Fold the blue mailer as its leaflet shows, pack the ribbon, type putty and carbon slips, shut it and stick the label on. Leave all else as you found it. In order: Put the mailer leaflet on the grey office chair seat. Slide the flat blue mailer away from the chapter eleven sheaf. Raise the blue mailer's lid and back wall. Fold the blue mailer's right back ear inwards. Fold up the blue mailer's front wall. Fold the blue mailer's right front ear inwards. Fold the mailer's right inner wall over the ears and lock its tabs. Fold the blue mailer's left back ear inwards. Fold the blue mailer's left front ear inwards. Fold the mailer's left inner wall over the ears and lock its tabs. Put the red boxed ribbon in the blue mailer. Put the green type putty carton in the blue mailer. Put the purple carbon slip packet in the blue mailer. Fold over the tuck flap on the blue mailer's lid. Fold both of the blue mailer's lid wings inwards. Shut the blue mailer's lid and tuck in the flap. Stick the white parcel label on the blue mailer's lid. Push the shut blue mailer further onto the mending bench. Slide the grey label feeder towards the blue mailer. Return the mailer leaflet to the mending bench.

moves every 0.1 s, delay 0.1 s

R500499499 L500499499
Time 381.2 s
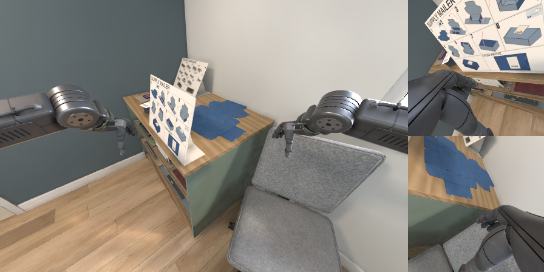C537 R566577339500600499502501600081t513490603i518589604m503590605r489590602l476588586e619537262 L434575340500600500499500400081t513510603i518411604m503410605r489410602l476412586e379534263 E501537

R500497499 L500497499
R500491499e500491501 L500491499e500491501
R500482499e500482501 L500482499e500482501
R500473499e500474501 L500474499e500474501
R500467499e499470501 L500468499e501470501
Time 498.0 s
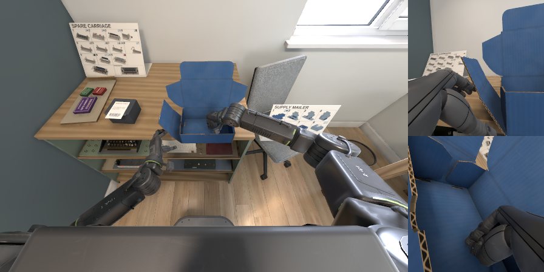C555 R507631358494600507438491578000t511535600i519539605m502539604r489542602l477544592e586584295 L464618332540560569543554428072t512503605i517420607m504416605r489416602l477418589e399610236 E500554

L512479511504513517500i501494497r500499500
L510484509503516516500i501494497
Ri500502500m499503502 L508489508501517516500i502493496
L508492508500517516500i502492495
L508493508499517516500i502493495
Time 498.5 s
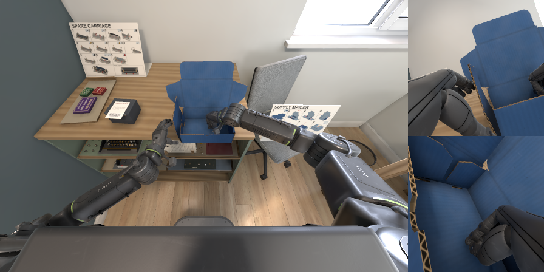C555 R507631357494600507438491578000t510536601i519539604m503540604r489542602l477544592e587584295 L468612336539568562512563424078t512506604i518414604m504415605r489415602l477416588e392603248 E500554

L507495507500517515500
L506496507501517515500i501499500
L505498506502518515500i500502502
L505499506502518515500t500501500i500500502m500499500l499499499
L505501506501517516500i500501502
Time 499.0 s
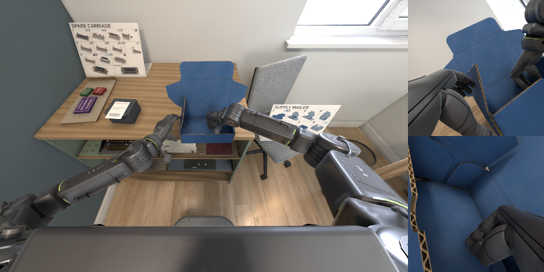C555 R507631357495600507438491578000t510536601i519539604m502540604r489542602l477544592e587584295 L471611338537576554478563426080t512506604i517411603m504415605r489415602l477416588e386593257 E500554

Rt500501500 L506502506500517516500r500499500l499498499
Rt500500499 L506503507500516517500i502502501
Rt500500499 L506504507499516517500t500501500m500499500r500499500
L505504507498515517500i502501501l500498499
L505504506498514517500i502501501
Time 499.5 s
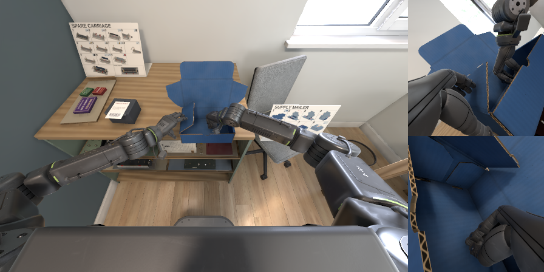C555 R507631357495600507438491578000t510535600i519539604m502539604r489542602l477544592e587584295 L473613341529584546446554435081t512508604i518412604m504414605r489414602l476415588e384581267 E500554

Rt500501501 L504502504499510512500
Li501501500
Rt500501500
hold
hold
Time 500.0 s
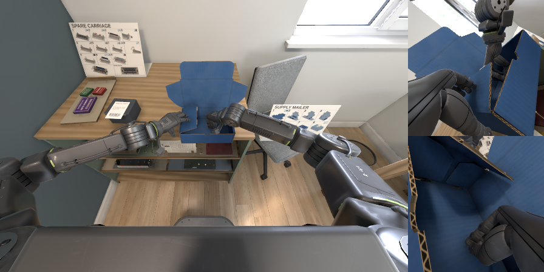C555 R507631357495600507438491578000t511535601i519539604m502539604r489542602l477544592e587584295 L473613342524587543435547440081t512508604i518414605m504414605r489414602l476414587e384577272 E500554

R502504498 L502503505500504507500t500498500i500502500m500502500r500502500l500501501e503489513
R502504498500499500500 L503505509501507514500t500496500i500504500m500503500r500503500l500502501
L504505513502510519500t500494501i500504501m500502500r500503500l500502501
R502505499 L504505513503511519500t501484502i499510502m500505501r500505500l500504502
L504503513506514516500t501470500i499517501m500509500
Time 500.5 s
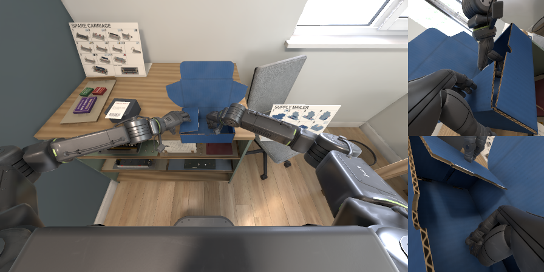C555 R507631357494600508438490578000t511535601i519539605m502540604r489542602l477544592e587584295 L474615346513589543422536448070t513500605i518418606m504417605r489417602l476417588e386571279 E500554

L504502513508516513500t501469498i499518501m500510500r500505500l500504502
L504501513509518511500t502468492i499519498m500511499
Ri501501500 L504500513510518510500t502478492i500515498m500508499r500507500l500506502
L504499514510519509500t501489496i500507499m500504500r500505500l500504502
L506499513510519509500t499501499i501501499m500503500r500508500l500508501
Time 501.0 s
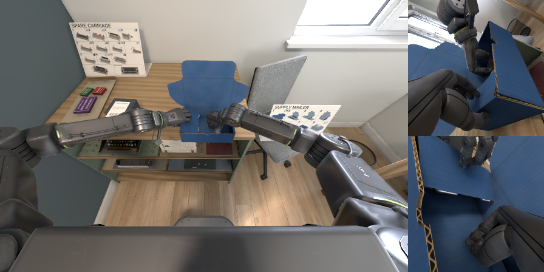C555 R508631357495600508438491578000t510535601i519538604m502540604r489542602l477544592e587584294 L475615351510585552407526475029t515476604i517437605m504431605r489426602l476424591e389563286 E500554

Ri500502501 L506499513510519509500t498515501i501492500m500498501r500502500l500501500
L505502512509517510500t498510500i501497500m500503500r500506500l500505500
L502513509506512513500t498515500i501492500m500497500r500499500l500498499
L500525505502506515500t499505500i500497500m499500500r500501500l500498499
L498527502500502513500t500503500i500496500m500498500r500499500
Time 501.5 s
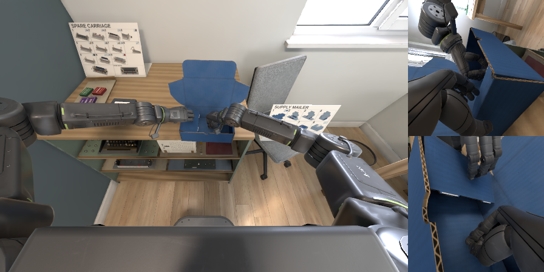C555 R507631357494600508438490578000t510535600i519540605m502541604r489542602l477544592e587584295 L476619356508580559401511499050t512492604i517429605m504431605r489430602l478431593e395551294 E500554

Rm500501501 L497522500498500509500t500497500i501500500m500502500r500502500l499496498
Rt501501500 L496514500t501491500i501505501r500505500l499501498
L496510499l499502498
Ri499500500 L497506499500500502500t501493499i500506500m500502500r500504500l499504498
Rm500500501 L497505499t500495499i500506499m500503500r500504500l500503499
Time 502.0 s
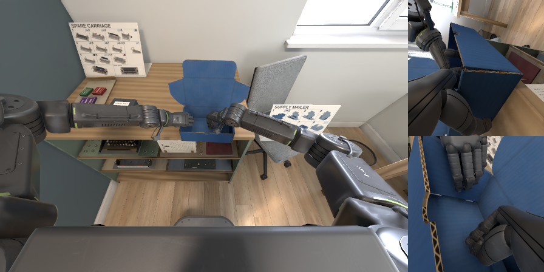C555 R507631357494600508438490578000t511536601i519540605m502541604r489542602l477544592e587584294 L474625356502582558400503499039t513484604i517431606m503433605r489435602l477434592e397552296 E500554

L497503500500500502500t500496499i500506499m500503500r500504500l500503500
R501505498499500499500t501501500i500499500 Lt500495500i500507500m500504500r500504500l500503500
L498500499500500502500t500494500i500506500m500504500l500503500
L498499499501500502500t500493499i500507499m500504499l500503500
L498499499501500503500t500493498i500509499m500505499l500503500
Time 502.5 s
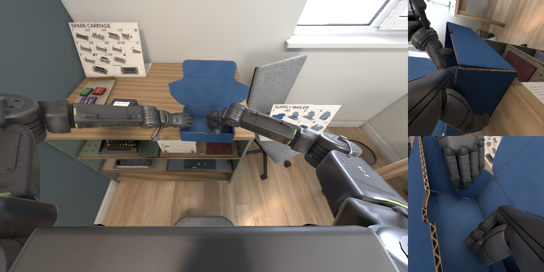C555 R507631357494600507437491577000t511536601i519540605m502541604r489542602l477544592e587584294 L474626356500581558400501499028t513476603i517435605m503436605r489438602l477438591e397552296 E500554

Rm501500501 L498499499t500493498i500510499m500506499l500503500
L498499499501500502500t500494498i500510498m500506499r500502500
Lt500494499i500511498m500506499l500502500
Rm500499500 Lt501493498i500511498m500507499r500502499
Lt501492498i500512498r500503499l500502500
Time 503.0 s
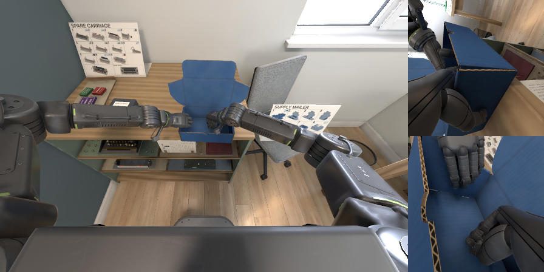C555 R507631357494600507437491577000t511536601i519540605m503541604r489542602l477544592e587584294 L473625356498581559400498499020t514471602i517437605m503439605r489441602l477443591e397552295 E500554

Lt501490497i500513498m500507498
Lt501489496i500514498m500508498r500501500
R501507499 Lt501488496r500501500
R501508499 L498499500t501487495i500515497r500502500
L498495500t501486494m501508497
L498490500t501485494i500516496m501509497
L498485500t501483493i500518495m500511497r500503499l500502500
L499482500t500482492i499519495
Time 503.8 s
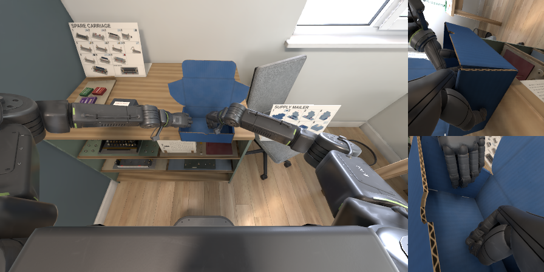C555 R507631357494600507437491577000t511535601i519539605m503540604r489542602l477544592e587584294 L473624356498581559400498499018t515470602i518438606m504439605r489442602l477443591e397550295 E500554

R502508498 Lt500481491i499519495m500511497r501503500l500502500
L500490500t500480491i499519495l500502500
Lt500479490i499520495m500512497
Lt500477489i499521494m500512496r500504499
L499495500t500476487i498522493m500513495l500502500
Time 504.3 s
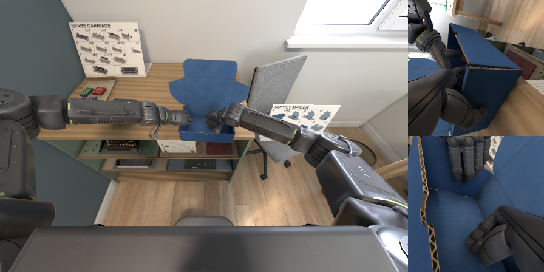C555 R507630357494600508437490577000t511535601i519539605m503540604r489542602l477544592e587584295 L473621356498581559400498499014t515468603i518441606m503442606r490443602l477446591e397548295 E500554

Lt501474486i498521493m501513495r500504499l500502500
Lt501474485l500503500
Lt501474485l501502500
Ri500501500 Lt500473484m500509497r500503499l501503499
R502510498 L502499500501499499500t500472483i500515494l501504499
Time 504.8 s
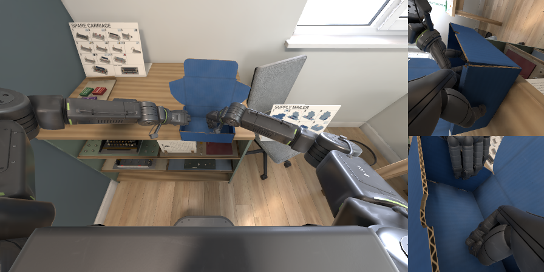C555 R507630357494600508438490577000t511535601i519539604m503540604r489542602l477544592e587584295 L473621356498581559400498499004t516465602i517449604m504448604r490446601l477447592e397548295 E500554

R502508498 L502505500t501471482i500516494m500510497
Rt500501500 L502510500502499498500t501470480i500517493m500511496r500503499l500503500
Rt500501500 L502514500503500498500t501468479
L502515499
L501517500i499515494l502504499
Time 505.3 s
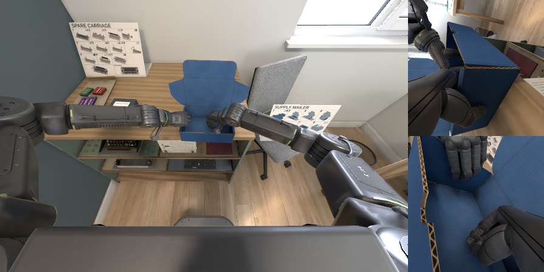C554 R507631358495600508438491578000t511535601i519541605m503541604r489542602l477544592e587584295 L473624357500579562400500499004t513466602i518450604m503449605r490447601l476448592e396554295 E500554

L501518500t502482491i500508497m500505498r500501500l501502499
Ri500499500 L501519501t502500500i501500500m501500500r501500500l501500500
L501519502t504501500i501499500m500499500r500499500l501499500
L501515502t505501500i500498500m500498500r500498500l501498500
L500514501t503500499i500497500m500497500r500497500l500497500
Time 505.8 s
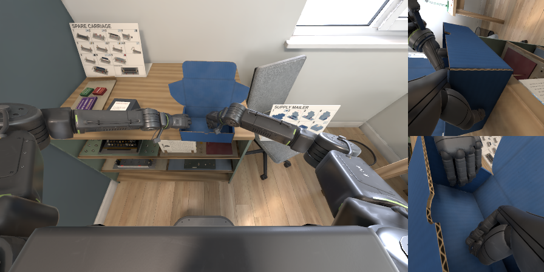C554 R507631358495600507438491578000t511535601i519540605m503541604r489542602l477544592e587584295 L474627357500579561400501499009t512470603i518449604m503448605r490446601l476447592e397557295 E500554

L499515501i500498500m500498500r500499500
Lt503498499i500501500r500501500
L498514502r500502500
Lt503496499r500502500
Rt501502500 Lt503495499
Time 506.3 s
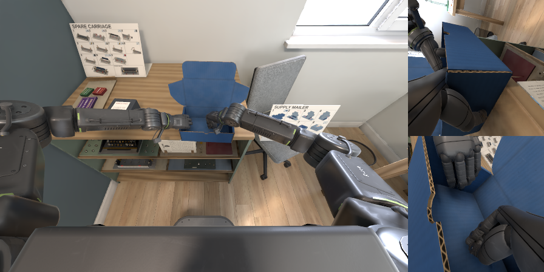C554 R507631358495600508438491578000t511535601i519540605m503541604r489542602l477544592e586584296 L474628357499580559400500498012t513472603i518449604m503446605r490447601l476445592e398556297 E500554

hold
Lt503494499
L498513502t504494499
hold
Lt501502501i500499501m500502500r500501501l501503500
L499510504504502500500t500504501i500501501m500504500r500503501l501506500
L499507506504503500500t499504501i500502501
L499504508504504500500i500504500m500504500r500505500l500505500
R501503500 L499501510503504500500i500505500m500504500r500505500l500505500
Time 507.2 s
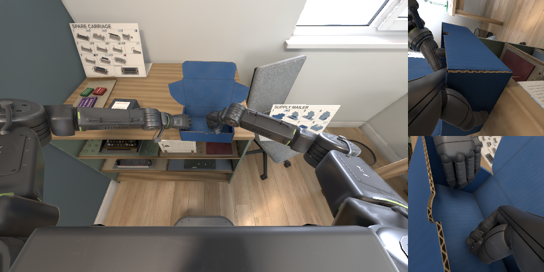C554 R507631358495600508437491578000t511536602i519540605m503541604r489542602l477544592e586584296 L474628357500580560400500500013t513475604i518450605m503450605r490450602l477450592e398554297 E500554

R501491500 L500498510502504500500i500505500m500504500r500505500l500505500
R501475499 L499496509502504500500i500505500m500504500r500505500l500504500
R501455499 L500496504i500505500m500504500r500500499l500501500
R498443499 L499496500501501500500m500504501r500498500
R485447505 Lt501482495i499508497m500502499r500502499l501501499
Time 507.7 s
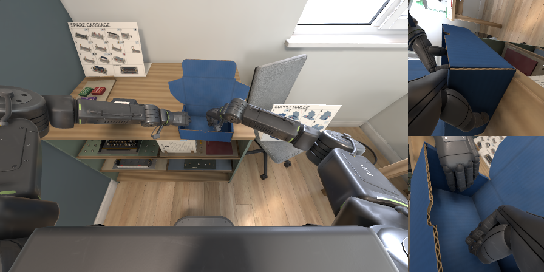C555 R507621356495600507438492578000t511536602i519541605m503541605r489542602l477544592e588579295 L474626359503579561400500505009t513477605i518456606m503455605r490455602l477455592e401549297 E500554

R469456514 L498499499t503468486i498515492m501505496r500503499l501502499
R458464521 L489501505t506459477i498520488m501509494r501505498
R460469521m500499500e459481524 L479501510m501509494r501505498
R488477512501502500500t500496501i500503501m500505501r500505501l499505501 L471499514500499500500i497522488m500511494
R522486502502504501500t500485501i500513502m499513501r500514501l499512501 L468498514t505462478r500504498
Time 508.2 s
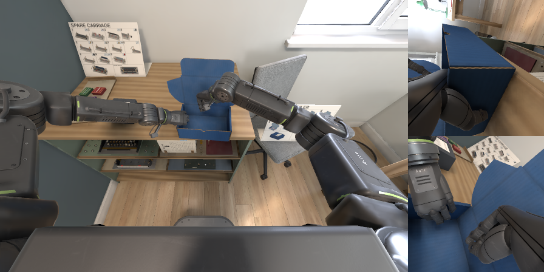C555 R494604363495600506437492578000t511536602i519541605m503541605r489543602l477544592e576571305 L470626362503579561400500505003t513473604i518457605m505456604r490456602l477456591e403543298 E500554

R548494495502506501500t500479501i501520501m500516500r500517501l500518500 L468498514i498523487
R560498493501506501500i500518500m501516500r501512499 L468498514500498500500e505490502
R562500492501506501500t501490500i499510498m501511499r500509499 L468499515e498501499
R562500493501506500500t501496501i499505499l501505499 L467500515e494506497
R561500493501506500500t501499501i499502499 L467500515500499500500e494508497
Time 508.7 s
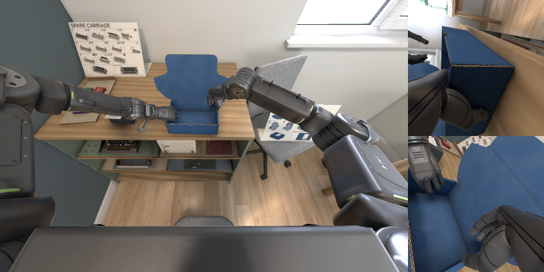C555 R515601362494599509444489582034t512515603i519561606m503562605r490561602l476563592e594571296 L455626369502579561400500503003t514473604i517457605m507457604r490456601l478456591e403539299 E500554

R562500493501506500500 L467500514e495508498
R562499492501506501500t501501501 L467500515501498500500e496508498
R562499492501507501500 L467499515e497509499
R562499493501508501500i500501500 L468499515e497513500
R561498493501509500500 L469499514500499500500e496514498
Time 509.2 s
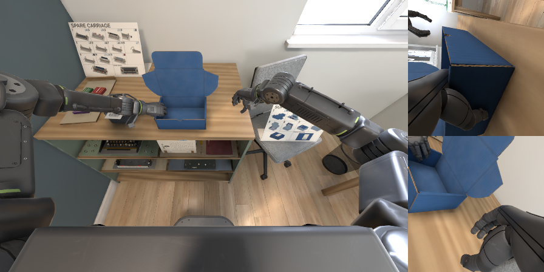C555 R541601360494599512453487587035t513515604i518563605m503563605r489563602l477565591e610568280 L441626376501579562400500502003t514473604i517457605m507457604r490456601l478456591e401542298 E500554

R561497494501509500500 L478499509m497511493
R561496493501510501500 Lt503469485i498517491m497509495
R561494494502513501500 Lt501489497i500506498m499503499r500501500
R558492494503514501500 L500498499t500501500i500499500m502500500r500499500l500499500
R540494496502511501500 L500493499t500501500m503499500r500498500l500498500
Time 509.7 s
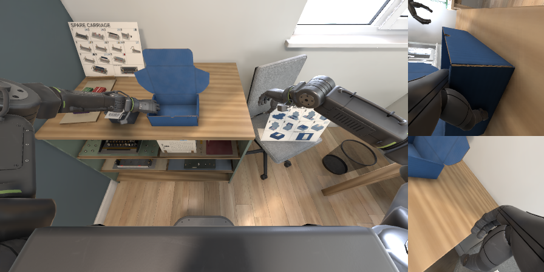C555 R568599357495599515467484593036t513515604i518563605m503563605r489563602l477565591e621562265 L434626379501579561400500501005t514474604i518457606m505456605r489456602l477456591e400544297 E500554

R520496498 L500487499501500500500t500501499i499498499m501498499r500498500e496495496
L500483497505500503500t500501499i500498499m501497499r500497500l500497500e489494491
L500481494509500505500t499503500i500490500m500493501r500493500l500494500e482495485
L500480491512501507500t499508500i500486500m500490501r500489500l500487500e480494482
L500479490513501508500t499511501i500484501m499488501r500486501l498485501e481494482
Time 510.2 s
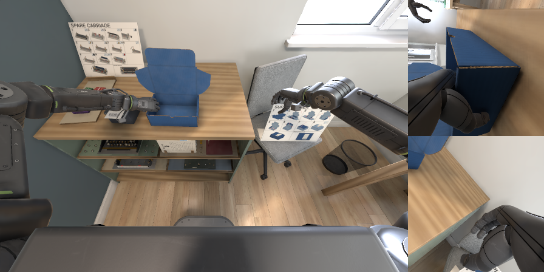C555 R576598357495599516474483595036t513515604i518563605m503563605r489563602l477565591e622561262 L434620378498575566400496501015t514478604i518451605m507450605r489450601l478451591e395541292 E500554

L500478491513501508500t499507500i500488500m498490500r500487501l500489501
R500500499 L501476493513501507500t500502500m498492500l500491500
L500475494513502506500m497495500
L500475494512502505500
L500482495509502503500
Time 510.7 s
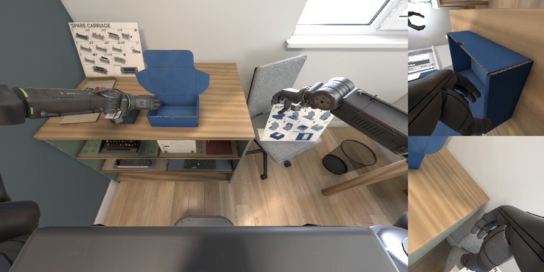C555 R576598357495599516474483595036t513515604i518563605m503563605r489563602l477565591e622561263 L434610376492560580401485501037t513486604i518436605m504436605r489435602l477434592e388538285 E500554

Le494502493
Le497507498
L500499499500500500500e497508498
Le497509498
hold
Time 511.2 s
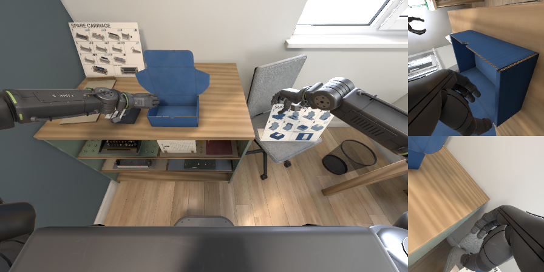C555 R576598357495599516474483595036t513515604i518563605m503563605r489563602l477565591e622561263 L434607375492555583401483501037t513485604i518436605m503436605r489435602l477434592e386540283 E500554

Le497510498
Le497511498
Le496515497
Le495519496
R500499499 Le494522495
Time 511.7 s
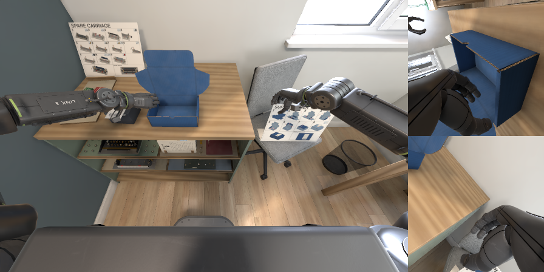C555 R576598357495599516474483595036t513515604i518563605m503563605r489563602l477565591e622561263 L434607375492555583401483501037t513485604i518436605m503436605r489435602l477434592e384545281 E500554

Re499500502 Le495524494
Le496527493
L500500499e497528494
Le498531493
Le499531493
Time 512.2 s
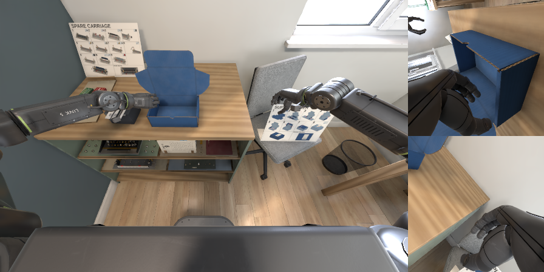C555 R576599357495599516474483595036t513515604i518563605m503563605r489563602l477565591e622561263 L434607375492555583401483501037t513485604i518436605m503436605r489435602l477434592e382556278 E500554

Le501531494
Le503533494
Le505534494
L500497499500498499500t500503500i500497500m500497500r500497500l500497500e506532495
L500492500497493497500t500509500i500491500m500491500r500491500l500491500e505519498
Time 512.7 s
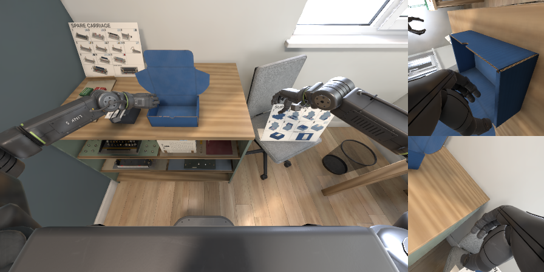C555 R576598357495599516474483595036t513515604i518563605m503563605r489563602l477565591e622561263 L434607375492555583401483502037t513485604i518436605m503436605r489435602l477434592e383570275 E500554

L500487500493488493500t500512500i500488500m500488500r500488500l500489499
L499484500491484491500
L498484499490483490500l500497499
L495485499490482490500
L493486499490482490500
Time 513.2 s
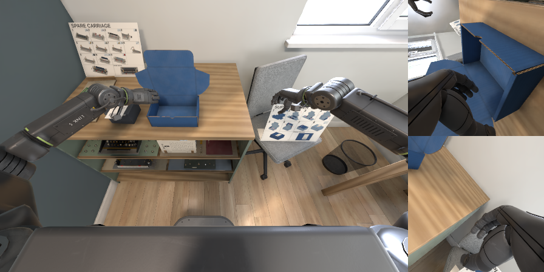C555 R576598357495599516474483595036t513515604i518563605m503563605r489563602l477565591e622561263 L434602375483566573402493484061t513497604i518424605m503424605r489423602l477422591e383570275 E500554

L490487498490482490500
L487488498490483489500
L484489497490483489500
L482490497490483489500
L479492496491483489500
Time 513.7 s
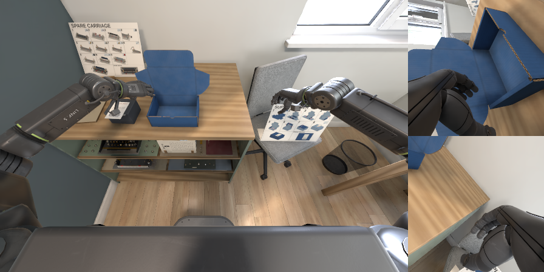C555 R576598357495599516474483595036t513515604i518563605m503563605r489563602l477565591e622561263 L428598374477579557409503459061t513498604i518424605m503423605r489423602l477422591e383568275 E500554

L476493496491482489500
L473495495491482489500
L471496494491483489500
L469497493492483488500
L467498492492483488500
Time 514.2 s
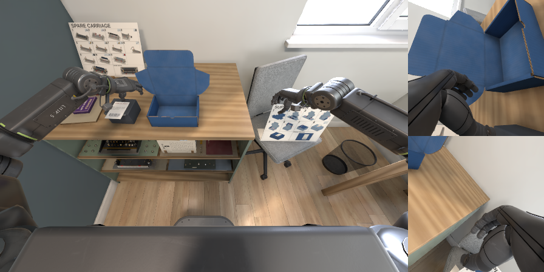C555 R576598357495599516474483595036t513515604i518563605m503563605r489563602l477565591e622561263 L417596372479590539424510436061t513498604i518424605m503423605r489423602l477422591e380566272 E500554

L464499491492482488500
L462500489492482488500
L461501487493483488500
L460502486494483487500
L460503484495483487500
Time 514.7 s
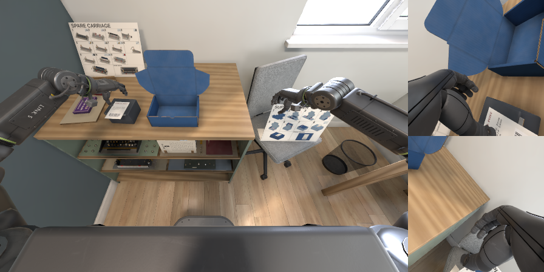C555 R576598357495599516474483595036t513515604i518563605m503563605r489563602l477565591e622561263 L402596367488596524446514417061t513498604i518424605m503423605r489423602l477422591e376564265 E500554

L461505481495483487500
L465504477497483487500
L471504476498484487500
L482502482499489491500
L492501490
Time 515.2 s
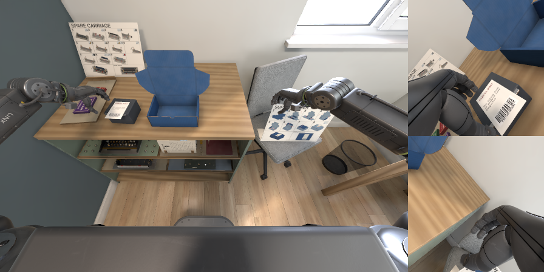C555 R576598357495599516474483595036t513515604i518563605m503563605r489563602l477565591e622561263 L387598359503598517472517406061t513498604i518424605m503423605r489423602l477422591e372559255 E500554

L498500497
hold
hold
hold
hold
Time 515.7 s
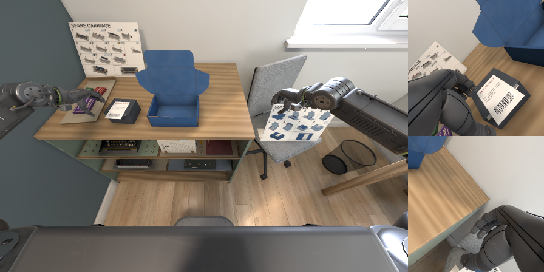C555 R576598357495599516474483595036t513515604i518563605m503563605r489563602l477565591e622561263 L386599357505598517474518405061t513498604i518424605m503423605r489423602l477422591e372559254 E500554

hold
L500499498
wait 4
L501499499
L504497501502501499500
L508493504505503497500
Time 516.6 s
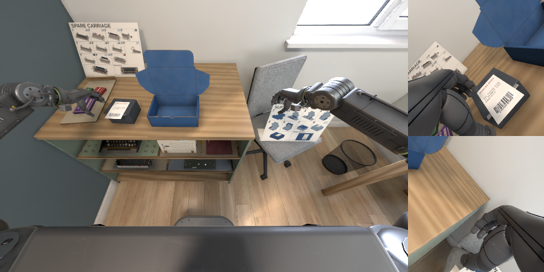C555 R576598357496599516474483595036t513515604i518563605m503563605r489563602l477565591e622561263 L386598357505598517474518405061t513498604i518424605m503423605r489423602l477422591e372559254 E500554

L514488509509505494500
L518481513513507491500
L521474517518508488500
L520467520523507487500
L516460523527504486500e502507503
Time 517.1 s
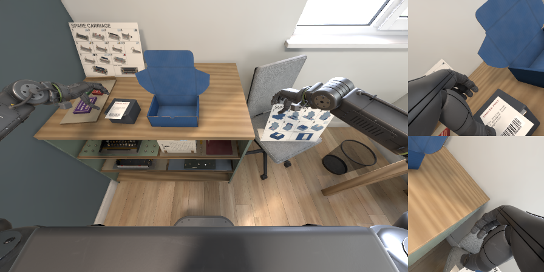C555 R576598357495599516474483595036t513515604i518563605m503563605r489563602l477565591e622561263 L394590364520591536469541414061t513498604i518424605m503423605r489423602l477422591e372561255 E500554

L509453525530499485500e503509506
L497450525531492484500e503510505
L484451525530485484500e504512504
L468458523526477484500e504513504
L454469519519470485500
